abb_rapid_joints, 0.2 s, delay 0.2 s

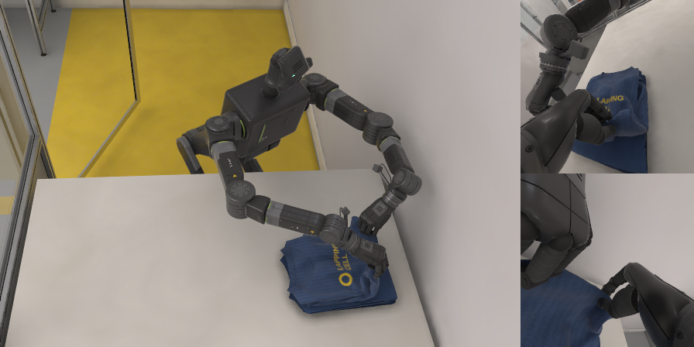R joints 106 26 -89 59 94 -37 -7, 763 -91 951, 34 17 -93, 72 58 37, 3, tips 18 34 125, 22 53 126, 9 53 128, -13 48 122, -28 49 110. L joints 108 6 -81 39 120 -82 -49, 623 -17 951, -10 -1 -99, -7 100 0, 2, tips 14 -34 125, 21 -52 126, 1 -50 126, -12 -48 121, -27 -49 109. Torso joints 168. Base. Camera 1210 -1036 2465, -48 44 -76, 60 80 8
T_ROB_R: MoveAbsJ [106.1,25.8,-88.7,59.3,93.8,-36.5,-6.7], vmax, fine, tool0;
T_ROB_R: g_MoveTo 3.2;
T_ROB_R: Set_thumb [17.7,34.4,124.8];
T_ROB_R: Set_index [21.9,52.6,126.3];
T_ROB_R: Set_middle [9.1,52.6,127.5];
T_ROB_R: Set_ring [-12.9,47.6,122.1];
T_ROB_R: Set_little [-28.0,49.1,109.5];
T_ROB_L: MoveAbsJ [108.4,5.9,-81.1,39.0,119.5,-82.4,-49.3], vmax, fine, tool0;
T_ROB_L: g_MoveTo 1.8;
T_ROB_L: Set_thumb [13.9,-34.3,124.9];
T_ROB_L: Set_index [20.9,-51.8,126.1];
T_ROB_L: Set_middle [1.4,-50.4,126.1];
T_ROB_L: Set_ring [-12.3,-47.7,121.1];
T_ROB_L: Set_little [-27.4,-49.1,109.1];
Set_torso [167.9];
Set_base [0.0,0.0,0.0];

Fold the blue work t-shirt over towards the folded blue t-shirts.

T_ROB_R: MoveAbsJ [109.5,34.2,-87.9,69.8,89.8,-35.9,-1.3], vmax, fine, tool0;
T_ROB_R: g_MoveTo 0.5;
T_ROB_R: Set_thumb [19.6,70.4,107.7];
T_ROB_R: Set_index [18.8,29.5,115.6];
T_ROB_R: Set_middle [5.0,39.0,120.0];
T_ROB_R: Set_ring [-12.8,47.4,121.9];
T_ROB_R: Set_little [-27.6,49.5,109.5];
T_ROB_L: MoveAbsJ [110.0,5.5,-76.7,41.6,121.9,-81.8,-43.1], vmax, fine, tool0;
T_ROB_L: g_MoveTo 0.0;
T_ROB_L: Set_thumb [19.4,-70.9,107.4];
T_ROB_L: Set_index [18.9,-29.0,115.2];
T_ROB_L: Set_middle [4.5,-39.6,120.2];
T_ROB_L: Set_ring [-11.5,-44.8,120.0];
T_ROB_L: Set_little [-27.4,-49.7,109.2];
Set_base [0.1,0.2,0.0];
